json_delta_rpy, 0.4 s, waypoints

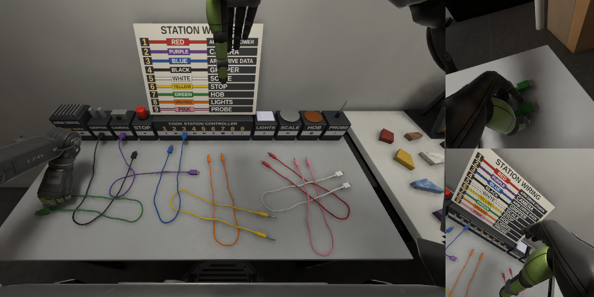R 427 1 1265, 0 0 -100, 100 0 0, 96, tips 15 -12 123, 21 106 124, 4 106 125, -13 107 122, -28 104 102. L 346 574 835, -2 42 -91, 100 8 2, 14, tips 15 -26 124, 15 -67 126, 6 -43 74, -10 -40 66, -22 -39 59. Base. Head 0 51. Camera 98 2 1414, 62 0 -78, 0 -100 0

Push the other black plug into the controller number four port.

{"right": {"position": {"x": 0.4, "y": 0.9, "z": -0.1}}, "left": {"position": {"x": 0.2, "y": 1.3, "z": 1.7}, "rotation": {"roll": -0.1, "pitch": -0.2, "yaw": -0.1}, "grip": 0.03, "thumb": {"thumb_x": 0.0, "thumb_y": -7.1, "thumb_z": 0.0}, "index": {"index_x": 0.1, "index_y": 10.0, "index_z": 0.0}, "middle": {"middle_x": -0.2, "middle_y": 0.3, "middle_z": -0.4}, "ring": {"ring_x": -0.1, "ring_y": -0.3, "ring_z": -0.5}, "little": {"little_x": 0.2, "little_y": 0.0, "little_z": 0.0}}, "base": {"forward": 0.2, "left": 0.0, "turn_left": 0.0}}
